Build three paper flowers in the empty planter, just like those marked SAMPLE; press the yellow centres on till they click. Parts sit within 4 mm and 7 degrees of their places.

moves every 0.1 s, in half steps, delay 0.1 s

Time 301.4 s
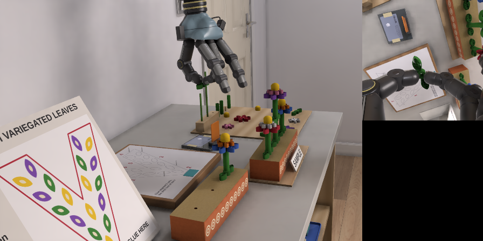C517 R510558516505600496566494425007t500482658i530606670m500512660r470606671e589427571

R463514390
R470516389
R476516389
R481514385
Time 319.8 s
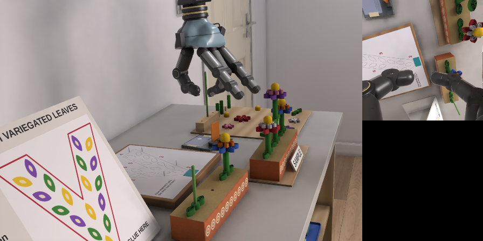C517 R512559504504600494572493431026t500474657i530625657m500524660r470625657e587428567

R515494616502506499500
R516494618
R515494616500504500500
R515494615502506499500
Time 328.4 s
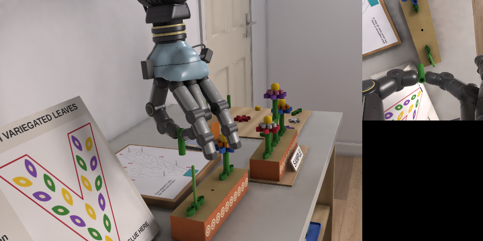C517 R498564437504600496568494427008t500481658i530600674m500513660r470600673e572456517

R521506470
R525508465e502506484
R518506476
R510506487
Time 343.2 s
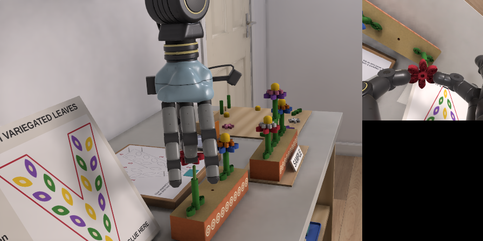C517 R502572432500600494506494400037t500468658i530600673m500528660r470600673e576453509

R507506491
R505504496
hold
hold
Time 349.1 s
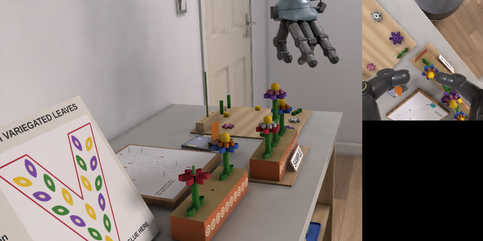C517 R577551545502600494533494406042t500466658i530624657m500532661r470623659e643390573

R532518614500494500500
R532528610500494500500
R528544605502494499500
R524560596
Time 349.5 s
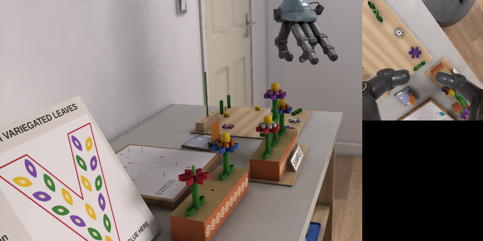C517 R584556568502600494538493408042t500466658i530624657m500532661r470623659e647392583

R522582577502496499500
R517598560502494499500
R511608539503494501500
R506612521503494501500
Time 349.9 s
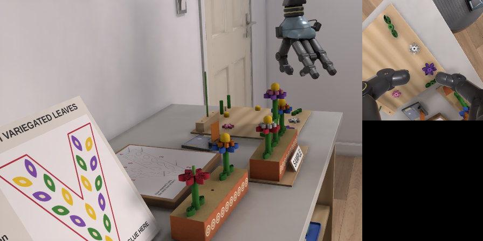C517 R588573584503600494541493409042t500466658i530624657m500532661r470623659e634403597

R504614509503494501500
R501608504503494501500
R499586498503494501500
R499558498503494501500
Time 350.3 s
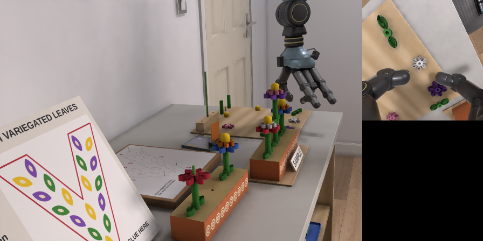C517 R589596586503600494545493411042t500467658i530624657m500532661r470623659e613417599

R499528498
hold
R499500498502500499500
hold
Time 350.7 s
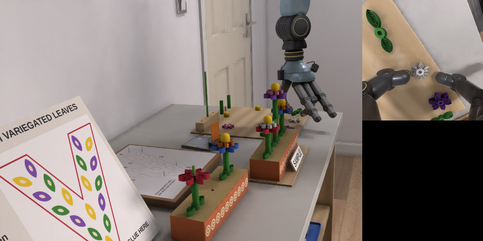C517 R589602585503600494547494412042t500467658i530624657m500532661r470623659e608419596

hold
R494520500500504500500t500502500m500498500r500502498
R489536500500508500500t500506500m500494500
R489532498
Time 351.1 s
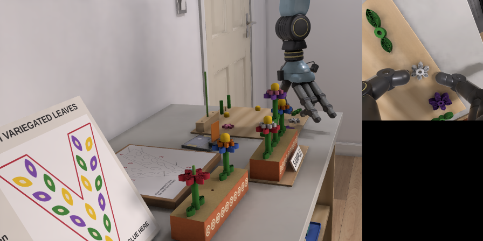C517 R588604585503600495545494411040t500467658i530624657m500531661r470622659e604423595

Rm500494500
R502498499501500502500t500503500m500494500
Rt500502500m500494500
Rt500503500m500494500
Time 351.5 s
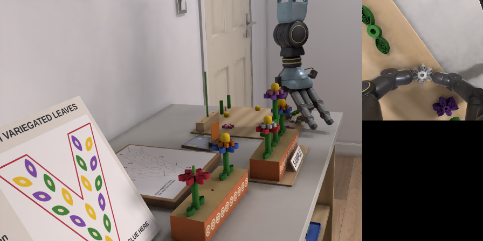C517 R587607585503600495544494410028t500472658i530624657m500523661r470622660e602423594

Rt500503499m500494499
Rt500500499m500497498r500502498
Rt500502498i500496504m500494496r500499501
Ri500492507r500495504
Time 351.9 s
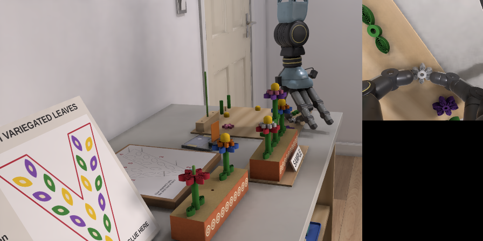C517 R587607585503600495544494410026t500472659i530624657m500521661r470621660e602423594

Rt500504498i500491508m500494497r500494505
R500490500t500505498i500492507m500494498r500493505
R500472500i500494505r500494504
R500444500
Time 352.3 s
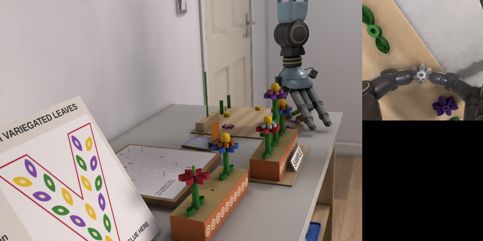C517 R587605585503600495544494410026t500472658i530615665m500521660r470614666e605421595

R500416500500498500500i500497502r500494504
R499396498t500504498r500493504
R499386496
R495384487497498499500i500498501r500495503
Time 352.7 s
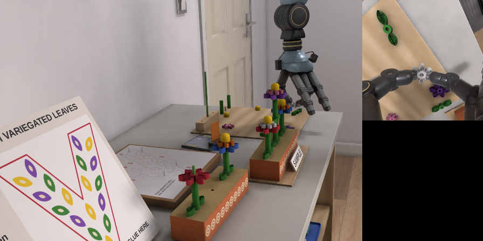C517 R587588585502600496545495411026t500472658i530611668m500521661r470606670e625407597

R488386475i500497502r500495502
R480394459497498499500e580446458
R473404442i500496502r500497502e558454445
R466420423498498501500e535466446
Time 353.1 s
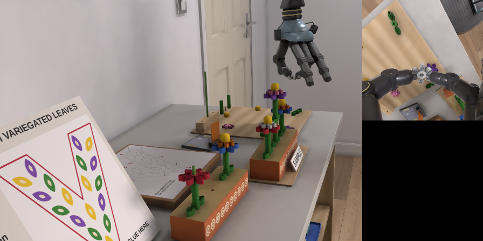C517 R585565579503600496546495411026t500472658i530608670m500521661r470600673e643396589

R459436413
R455454402499498498500i500496502r500499500
R452470394499496498500
R453480392i500496502
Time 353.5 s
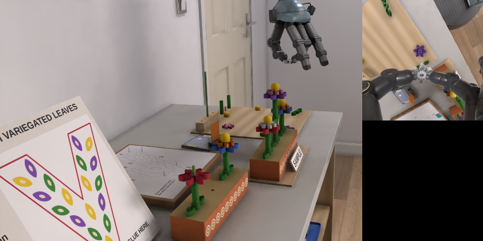C517 R576552560503600496547495412026t500472658i530604672m500521661r470600674e642392579

R453484392
R453484392
R451486392498498501500
R451486392
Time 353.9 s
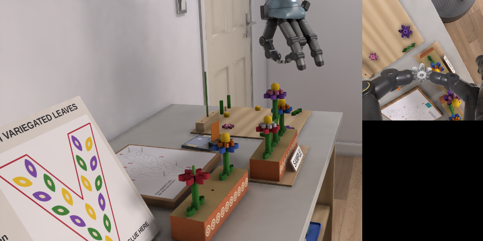C517 R566549538503600496548495412026t500472658i530601673m500521661r470600674e633394572

R450486395498498501500
R450486393498498501500
R447486396
R445486397498498501500
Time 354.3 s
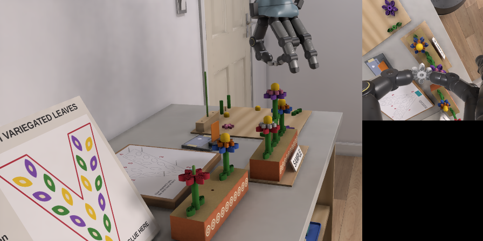C517 R556546516503600495549494413026t500472658i530601673m500521661r470600674e622398565

R443486398
R441486399500498500500
R438486402500498500500
R436486403
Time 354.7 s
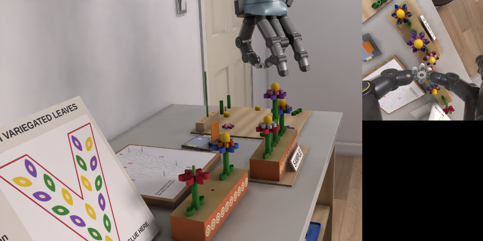C517 R544543495504600496550494413026t500472658i530601673m500521661r470600674e610405557

R434486403499498503500
R432486404
R431486405499498503500
R431486407498498501500
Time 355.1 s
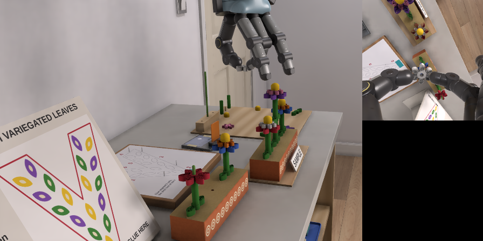C517 R530540475504600495551494414026t500472658i530601673m500521661r470600674e598414547

R431486407
R431490405501498502500
R431496405501498502500
R433512406
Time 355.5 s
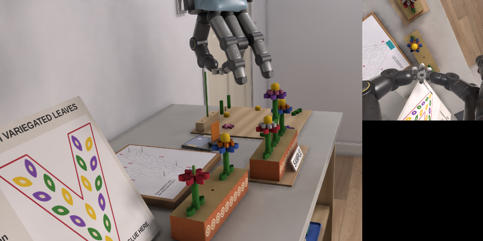C517 R515538456504600495552494415026t500472658i530601673m500521661r470600674e587427533

R435530411499498503500
R443554421
R453578435499498503500
R465596456499498503500
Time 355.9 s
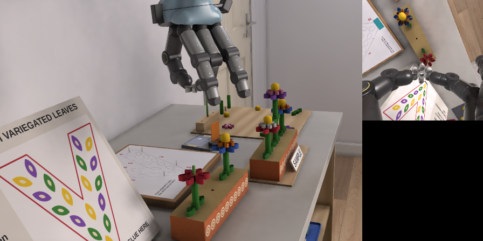C517 R503545438505600496553494415026t500472658i530601673m500521661r470600674e577445518

R478606472
R490596487499498503500
R497572497
R499542503499498503500
